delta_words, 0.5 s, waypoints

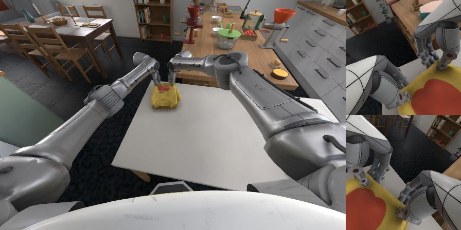R -11 550 713, -13 97 -23, -30 18 94, 8, tips 17 40 133, 25 64 135, 6 65 135, -12 65 131. L -112 549 702, 17 97 -19, -11 -17 -98, 8, tips 17 -40 133, 25 -65 136, 6 -64 135, -11 -65 131. Base. Camera 1411, 0 80 60, 100 0 0

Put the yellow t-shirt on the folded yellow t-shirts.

R left 1 away 12 tipaway 7 tipleft 1 open 26t497481501i500509500m500507500r500508500 L left 2 away 12 tipaway 7 open 26t497518501i500492500m501492500r500491500 B501500500
